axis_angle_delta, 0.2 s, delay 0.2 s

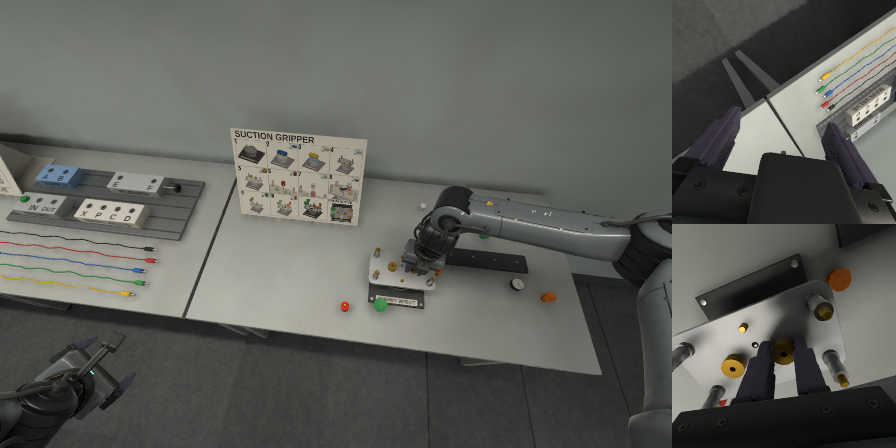R 434 -291 112, 0 0 -100, -50 -86 0, 25. L 348 423 243, 41 24 -88, 73 49 47, 94. Base. Camera 224 -15 849, 47 -11 -87, -22 -98 0

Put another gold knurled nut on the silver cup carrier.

right position: 0.1 0.1 -0.1; rotation: 0.00 0.00 -1.00 50.2; gripper: 0.0
left position: 0.0 0.0 0.0
base: 0.0 0.0 0.0
